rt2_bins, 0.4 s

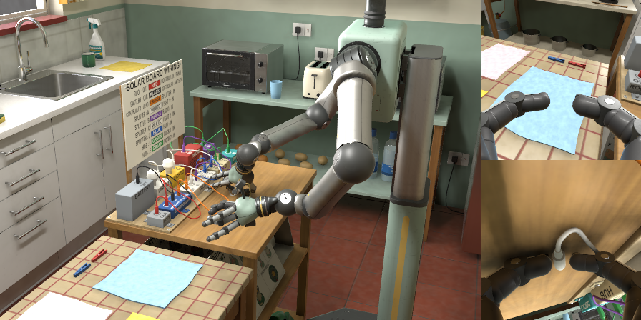R 507 -35 7, 31 -44 -84, 95 19 25, 15, tips 0 -18 129, 23 103 129, 0 16 130, -23 103 129. L 426 458 158, 94 26 -21, 27 -96 -1, 20, tips 0 20 129, 23 -100 131, 0 -18 131, -23 -102 129. Base. Camera -149 1865 947, 30 -88 -37, -95 -32 1

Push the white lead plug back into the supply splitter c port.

0 128 128 128 128 128 128 248 128 129 127 128 128 128 128 124 128 128 128 128 128 128 128 128 128 128 214 128 128 128 128 128 128 128 128 128 128 128 128 128 128 128
